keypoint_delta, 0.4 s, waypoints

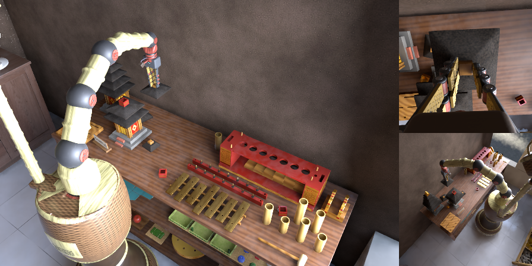R -280 1108 1669, 1 100 1, 82 0 -58, 25. Base. Camera 1422, -1 67 74, 100 2 0

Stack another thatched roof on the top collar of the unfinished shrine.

R421460452505500492491500500 B501499500
